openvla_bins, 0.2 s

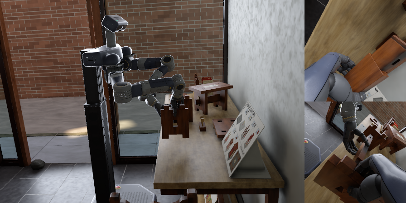R 131 69 1711, 5 96 27, 0 -27 96, 17, tips 15 29 124, 21 62 125, 4 61 125, -12 59 121, -28 59 109. L 149 68 1920, 95 3 -31, -6 -96 -27, 53, tips 14 -13 124, 20 -81 125, 4 -82 125, -12 -82 121, -28 -77 109. Base. Camera 1565, -6 -96 -28

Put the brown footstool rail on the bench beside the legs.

128 128 129 128 128 128 4 128 128 128 128 128 128 128 128 128 128 128 128 128 128 128 128 128 129 128 128 128 102 128 128 128 128 128 128 128 128 128 128 128 128 128 128 128 124 144 128
